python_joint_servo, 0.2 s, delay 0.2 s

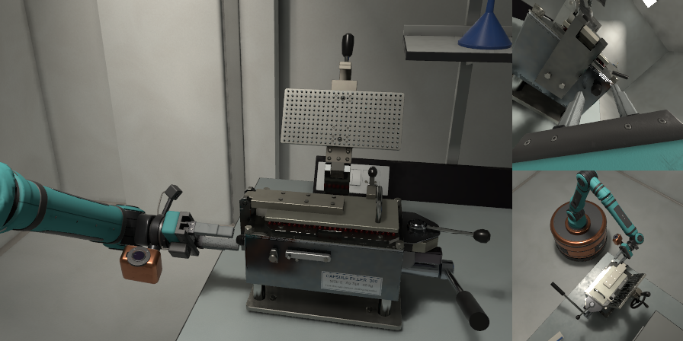R joints -41 17 109 -92 87 -109, 738 298 907, 71 -71 0, -41 -40 82, 51. Camera 337 -454 1435, 48 78 -41, 85 -53 -2
arm.servo_j([-0.721, 0.296, 1.900, -1.611, 1.520, -1.900])
arm.gripper.move(0.051)

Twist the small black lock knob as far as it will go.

arm.servo_j([-0.816, 0.262, 1.866, -1.556, 1.596, -1.970])
arm.gripper.move(0.110)
